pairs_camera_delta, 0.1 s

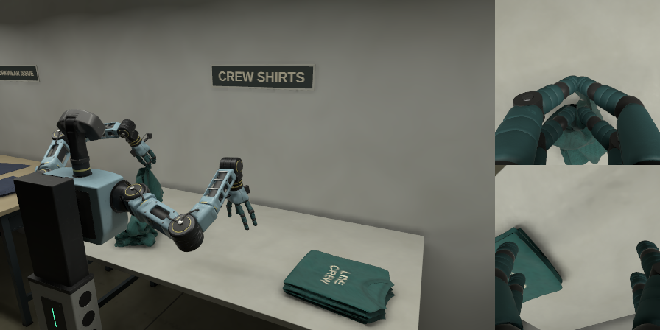R -22 206 1377, 17 91 37, -52 -23 82, 112, tips 19 -66 131, 19 66 131, -19 66 131, -19 -66 131. L -475 -7 1747, 32 71 63, 78 17 -60, 0, tips 19 4 131, 19 -4 133, -19 -7 133, -19 7 133. Base. Camera 865, -2 -95 -30

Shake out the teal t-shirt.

R: position x=+0 y=-26 z=-8 thumb thumb_x=+0 thumb_y=+0 thumb_z=+0 index index_x=+0 index_y=+0 index_z=+0 middle middle_x=+0 middle_y=+0 middle_z=+0 ring ring_x=+0 ring_y=+0 ring_z=+0 | L: position x=+0 y=-26 z=-8 rotation rx=+0.0 ry=+0.0 rz=+0.0 thumb thumb_x=+0 thumb_y=-27 thumb_z=-18 index index_x=+0 index_y=+41 index_z=-34 middle middle_x=+0 middle_y=+43 middle_z=-35 ring ring_x=+0 ring_y=-43 ring_z=-34 | base forward=+0 left=+0 turn_left=+0.0
